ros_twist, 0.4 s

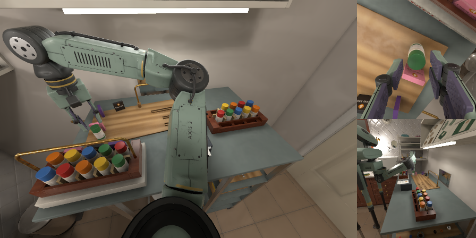R 595 269 112, 0 0 -100, -56 83 0, 39. Base. Head -8 43. Camera 238 -11 420, 72 -10 -68, -13 -99 0

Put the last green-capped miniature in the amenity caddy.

twist: {linear: {x: 0.004, y: 0.002, z: -0.063}, angular: {x: 0.00, y: 0.00, z: -0.01}}
gripper: {position: 0.023}
cmd_vel: {linear: {x: 0.000, y: 0.000}, angular: {z: 0.000}}
head: {pan: 0.00, tilt: 0.00}
